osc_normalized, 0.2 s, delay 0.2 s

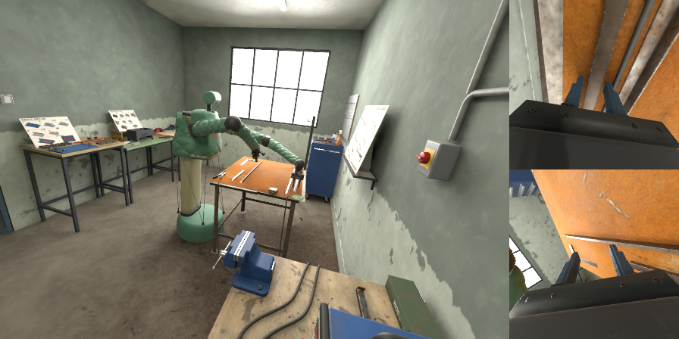R 580 60 175, 0 71 -71, 0 -71 -71, 55. L 1002 -76 18, 0 0 -100, -100 0 0, 37. Base. Camera 1075 -1924 736, -24 92 -32, 96 28 9

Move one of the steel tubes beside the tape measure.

[0.000, 0.000, 0.000, 0.000, 0.000, 0.000, 0.01, 0.000, 0.000, 0.000, 0.001, 0.002, -0.007, 0.34, 0.000, 0.000, 0.000]
